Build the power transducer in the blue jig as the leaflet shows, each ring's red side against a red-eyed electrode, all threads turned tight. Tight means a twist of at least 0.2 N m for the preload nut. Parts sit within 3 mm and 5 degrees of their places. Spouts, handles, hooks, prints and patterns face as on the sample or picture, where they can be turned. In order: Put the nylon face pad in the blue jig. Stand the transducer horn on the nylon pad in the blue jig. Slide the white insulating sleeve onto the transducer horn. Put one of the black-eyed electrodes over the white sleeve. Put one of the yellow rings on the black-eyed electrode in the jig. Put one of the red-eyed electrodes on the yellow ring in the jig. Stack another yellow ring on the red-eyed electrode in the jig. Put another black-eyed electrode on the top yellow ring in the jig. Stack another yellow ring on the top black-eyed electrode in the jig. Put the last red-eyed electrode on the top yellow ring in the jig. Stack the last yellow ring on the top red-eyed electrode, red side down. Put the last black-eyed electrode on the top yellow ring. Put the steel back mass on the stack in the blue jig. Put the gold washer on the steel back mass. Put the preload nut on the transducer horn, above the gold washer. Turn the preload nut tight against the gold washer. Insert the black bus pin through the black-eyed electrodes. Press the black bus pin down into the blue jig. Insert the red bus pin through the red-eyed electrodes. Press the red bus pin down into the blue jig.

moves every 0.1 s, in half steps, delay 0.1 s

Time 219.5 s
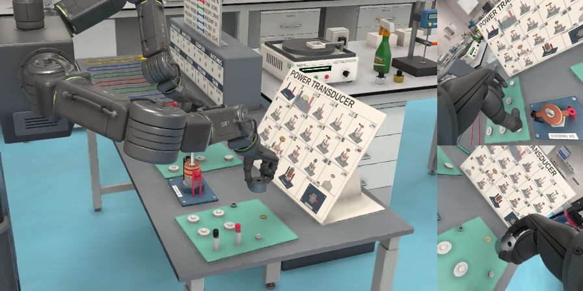C525 R527658543500600500578500563031t513517605i520560605m504561605r492534548l482534543e478595462 L489649602504600495426499433032t512491591i513430591m506463562r492466555l482467550e445561645

R379480633500506500500e567496595 L513496670507502504500
R378490630502506500500e570500616 L513498660e423534601
R378496630500506500500e570504637 L510498645505500503500e423550597
R383496625502506500500e562494647 L507500618505500503500e437558581
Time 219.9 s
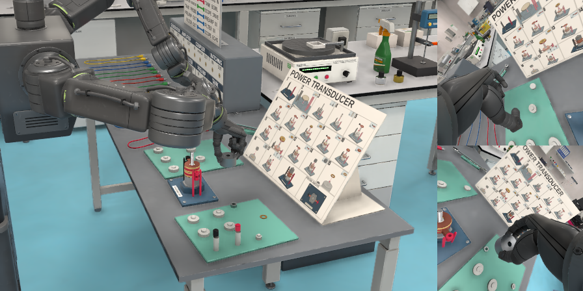C525 R509653563500600499580500560031t513517605i520560605m504561605r492535547l482535543e487594475 L492647628501600498425499434032t512491591i513430591m506463562r492466555l482467550e432561662

R393498615e550470655 L503500584e456548556
R414498591502504500500e534454637 L500500549e475532532
R439498559e518454602 Le489518516
R463498531e508468561
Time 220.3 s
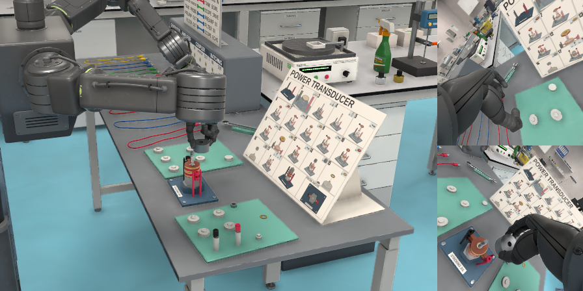C525 R492653582500600500581500558031t513517605i520560605m504561605r492535547l482534543e496591497 L493647644500600499425499434032t512491591i513430591m506463562r492466555l482467550e424569673

hold
hold
hold
hold
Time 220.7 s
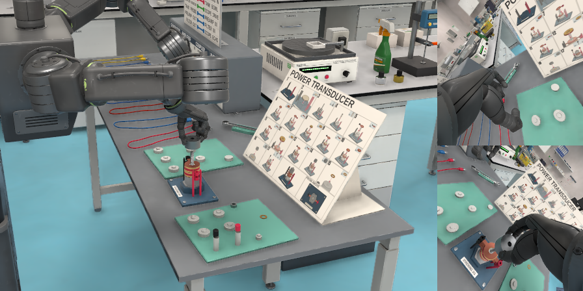C525 R488653586500600500582500558031t513517605i520560605m504561605r492535547l482535543e497587505 L493647644500600500425500434032t512491591i513430591m506463562r492466555l482467550e423570674

hold
hold
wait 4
Rt501533488r499501499l500501500
R498498498 L498498498
